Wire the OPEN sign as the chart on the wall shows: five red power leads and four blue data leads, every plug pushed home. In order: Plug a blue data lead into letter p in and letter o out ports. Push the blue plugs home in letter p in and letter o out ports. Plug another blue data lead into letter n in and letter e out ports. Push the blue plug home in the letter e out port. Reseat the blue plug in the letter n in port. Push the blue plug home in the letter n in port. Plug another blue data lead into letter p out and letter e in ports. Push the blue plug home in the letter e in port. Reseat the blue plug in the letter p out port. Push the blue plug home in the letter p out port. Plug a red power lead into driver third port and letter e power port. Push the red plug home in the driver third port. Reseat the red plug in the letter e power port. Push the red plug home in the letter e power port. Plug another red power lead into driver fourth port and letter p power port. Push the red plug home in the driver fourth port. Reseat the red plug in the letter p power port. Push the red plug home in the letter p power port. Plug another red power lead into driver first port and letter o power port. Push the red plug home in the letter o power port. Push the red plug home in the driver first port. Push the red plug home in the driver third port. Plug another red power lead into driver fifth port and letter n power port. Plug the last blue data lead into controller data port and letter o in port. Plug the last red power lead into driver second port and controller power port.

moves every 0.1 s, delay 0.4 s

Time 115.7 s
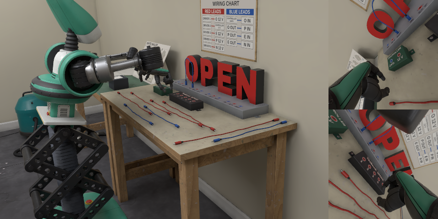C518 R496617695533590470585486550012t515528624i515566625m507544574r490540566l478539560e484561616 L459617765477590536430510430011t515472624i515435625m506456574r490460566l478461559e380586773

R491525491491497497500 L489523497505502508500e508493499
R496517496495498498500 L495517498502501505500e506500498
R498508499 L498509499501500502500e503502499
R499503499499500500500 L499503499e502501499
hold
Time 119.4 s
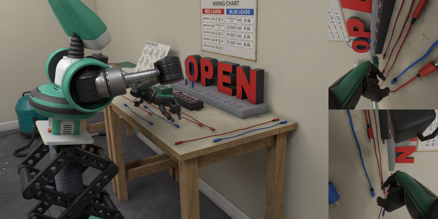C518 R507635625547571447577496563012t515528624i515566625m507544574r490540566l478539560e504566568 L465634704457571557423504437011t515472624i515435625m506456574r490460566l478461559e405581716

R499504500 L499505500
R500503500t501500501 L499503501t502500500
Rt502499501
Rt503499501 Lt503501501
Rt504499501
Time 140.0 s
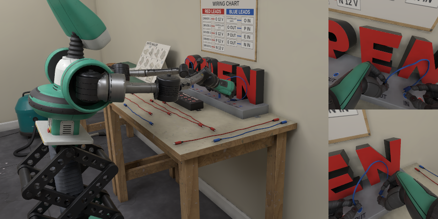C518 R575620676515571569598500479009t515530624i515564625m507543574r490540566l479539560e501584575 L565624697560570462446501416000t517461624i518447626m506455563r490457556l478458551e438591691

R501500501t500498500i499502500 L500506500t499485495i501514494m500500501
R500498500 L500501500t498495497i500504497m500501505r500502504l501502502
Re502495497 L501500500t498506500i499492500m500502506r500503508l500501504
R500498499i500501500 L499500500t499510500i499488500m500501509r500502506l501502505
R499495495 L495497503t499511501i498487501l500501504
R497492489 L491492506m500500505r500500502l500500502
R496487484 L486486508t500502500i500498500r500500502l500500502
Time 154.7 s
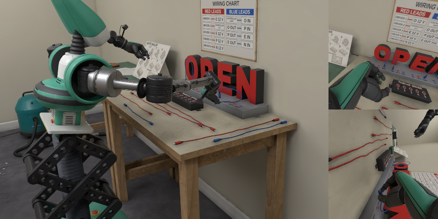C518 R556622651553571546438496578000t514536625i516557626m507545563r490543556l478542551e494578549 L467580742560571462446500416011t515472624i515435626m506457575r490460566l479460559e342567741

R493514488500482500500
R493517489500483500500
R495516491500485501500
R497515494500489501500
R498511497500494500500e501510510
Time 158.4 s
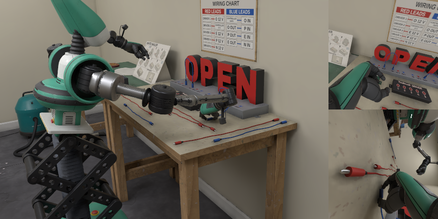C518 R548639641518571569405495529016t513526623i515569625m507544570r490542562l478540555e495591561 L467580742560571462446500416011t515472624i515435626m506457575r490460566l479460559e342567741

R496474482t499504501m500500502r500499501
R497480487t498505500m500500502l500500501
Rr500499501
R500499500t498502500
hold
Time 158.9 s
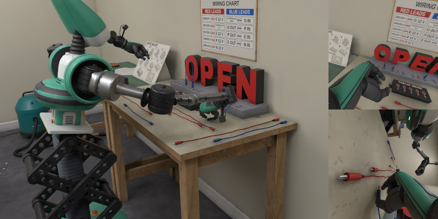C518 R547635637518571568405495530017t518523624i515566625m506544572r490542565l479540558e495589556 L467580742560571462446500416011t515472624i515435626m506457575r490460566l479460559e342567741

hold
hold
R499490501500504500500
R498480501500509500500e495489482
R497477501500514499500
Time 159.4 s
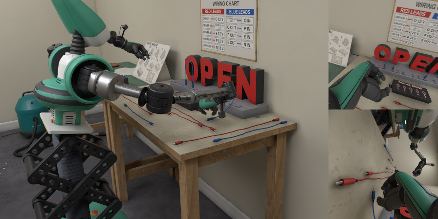C518 R546630634517571568405495529012t515528625i515566625m506544574r490540566l478540559e494587552 L467580742560571462446500416011t515472624i515435626m506457575r490460566l479460559e342567741

R496480502500517500500
R495485503500518500500
R495490503500518500500
R495493503500518500500
R495495503500518499500
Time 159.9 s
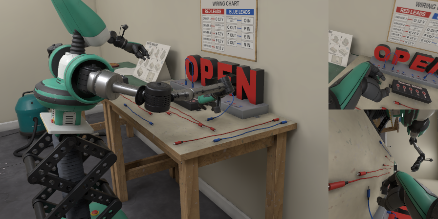C518 R546623634526571566409496541012t515528625i515566625m506544574r490540566l478540559e492584546 L467580742560571462446500416011t515472624i515435626m506457575r490460566l479460559e342567741

R495497503500518499500
R495498503500518500500
R495500504500518500500
R496501504500519499500
R496501503500519499500
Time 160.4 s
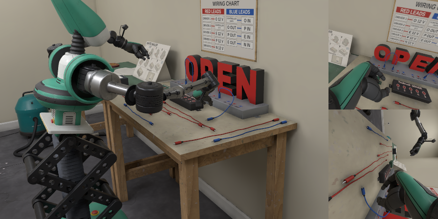C518 R544618635547571552428496570012t515528625i515566625m506544574r490540566l478540559e485580535 L467580742560571462446500416011t515472624i515435626m506457575r490460566l479460559e342567741

R496500503500518500500
R496499504500518500500e500493499
R497499504500518499500
R497498503501515499500
R498497502501511500500
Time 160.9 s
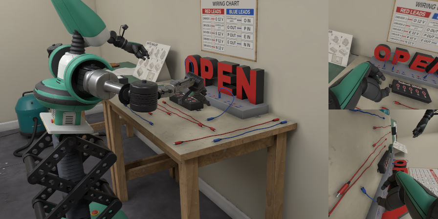C518 R542619636562571533456496590012t515528625i515566625m506544574r490540566l478540559e481578529 L467580742560571462446500416011t515472624i515435626m506457575r490460566l479460559e342567741

R499497501500507500500
R500498501500504500500
hold
hold
hold
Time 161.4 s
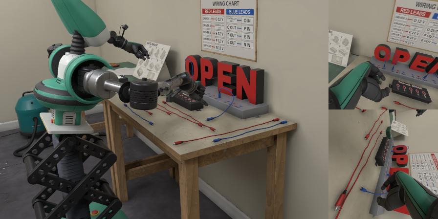C518 R541618638569571515483496598012t515528625i515566625m506544574r490540566l478540559e482576530 L467580742560571462446500416011t515472624i515435626m506457575r490460566l479460559e342567741

B500503500
B502512500
B504525500
B505538500
B506547499
B507554499
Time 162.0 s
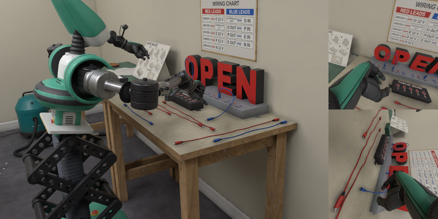C518 R541618638569571513486495599012t515528625i515566625m506544574r490540566l478540559e482576531 L467580742560571462446500416011t515472624i515435626m506457575r490460566l479460559e342567741

B508558500
B508558500
B507554499
B506548499
B505539500
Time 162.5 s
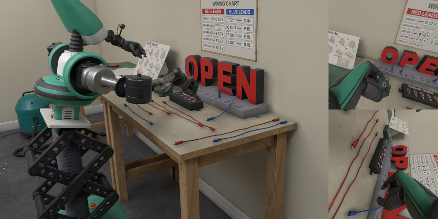C518 R533618658569571513486495599012t515528625i515566625m506544574r490540566l478540559e475576551 L460580762560571462446500416011t515472624i515435626m506457575r490460566l479460559e335567762

B504528500
B502515500
hold
R501500496
hold
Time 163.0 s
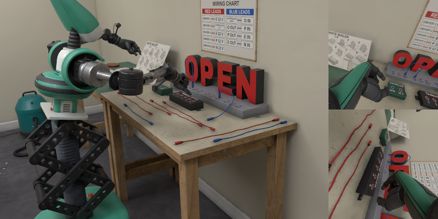C518 R524617685569571512487496599012t515528625i515566625m506544574r490540566l478540559e465576577 L451580789560570462446500416011t515472624i515435626m506457575r490460566l479460559e326567788

hold
hold
hold
hold
hold
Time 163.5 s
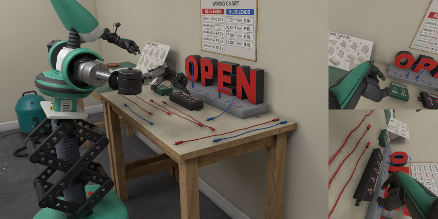C518 R523618687569571513487495599012t515528625i515566625m506544574r490540566l478540559e464576580 L450580791560571462446500416011t515472624i515435626m506457575r490460566l479460559e324567791

hold
R500500500500501500500
R501500498500504500500
R503500496500508500500
R504500493501513500500
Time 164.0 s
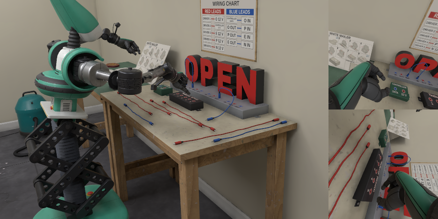C518 R523618687569571513487496599012t515528625i515566625m506544574r490540566l478540559e464576580 L450580791560571462446500416011t515472624i515435626m506457575r490460566l479460559e324567791

R505499492501517500500
R506498491501518499500
R506498491501518499500
R507497491501518500500
R506496491501518500500
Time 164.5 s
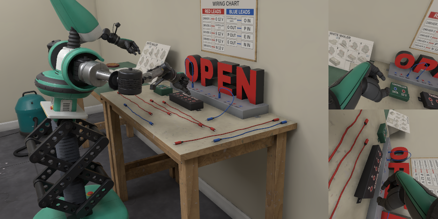C518 R524618685570571505498495600012t515528625i515566625m506544574r490540566l478540559e464577580 L450580792560571462446500416011t515472624i515435626m506457575r490460566l479460559e324567791

R506496491500518499500
R506495491500518499500
R507495491501518500500
R507496491501518500500
R507496491500518500500e509498514
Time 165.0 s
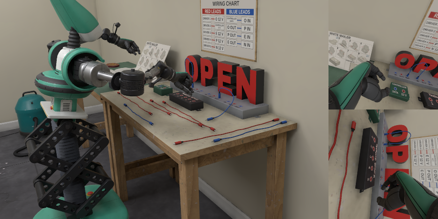C518 R527617679567572483532493595012t515528625i515566625m506544574r490540566l478540559e466579583 L450580792560571462446500416011t515472624i515435626m506457575r490460566l479460559e324567791

R507496491500517500500
R507495491500518500500
R506496491500518500500
R507496491500518499500
R508497490501518499500
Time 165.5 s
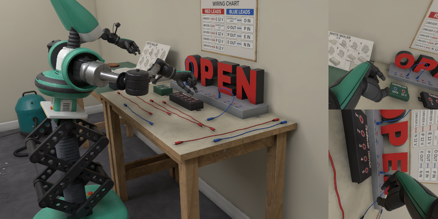C518 R531615674558572462562492578012t515528625i515566625m506544574r490540566l478540559e471580590 L450580792560571462446500416011t515472624i515435626m506457575r490460566l479460559e324567791

R508497490501517500500
R507497490500517500500
R507497490500518500500
R508497490500518500500
R508498490500518500500e506496516
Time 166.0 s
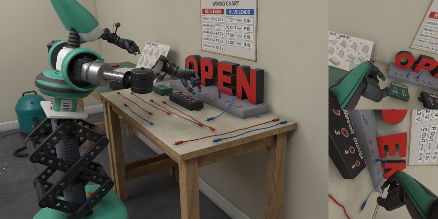C518 R534613668542573446584491553012t515528625i515566625m506544574r490540566l478540559e475580598 L450580792560571462446500416011t515472624i515435626m506457575r490460566l479460559e324567791

R508499490501518500500e505497515
R508499489501517499500
R508500489500517500500
R508500489500518500500
R508501489500518500500
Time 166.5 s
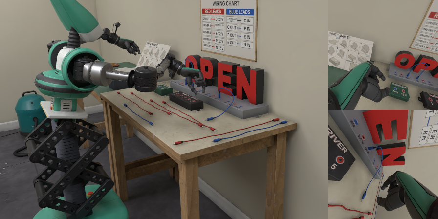C518 R538612662521574436597491522012t515528625i515566625m506544574r490540566l478540559e478580606 L450580792560571462446500416011t515472624i515435626m506457575r490460566l479460559e324567791

R508502488500517500500
R508503488501517500500e503491513
R508504488501517499500e504483514
R509504488500518499500e503483516
R508507488500518500500e502489518
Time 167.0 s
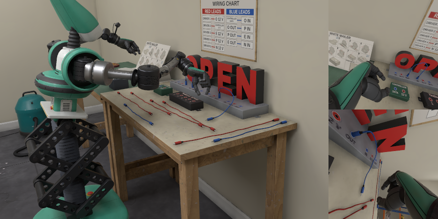C518 R542612655496575433599492485012t515528625i515566625m506544574r490540566l478540559e480581616 L450580792560571462446500416011t515472624i515435626m506457575r490460566l479460559e324567791

R508509489501517500500e501495519
R508513489501517499500e500502520
R506517489501517499500e500507522
R504518492500513500500
R503516495500509500500
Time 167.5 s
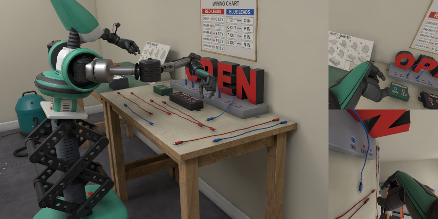C518 R545615649477575438590492456012t515528625i515566625m506544574r490540566l478540559e482575623 L450580792560571462446500416011t515472624i515435626m506457575r490460566l479460559e324568791

R502512497500506500500
R501507499500503499500
R500503499500501499500
hold
hold
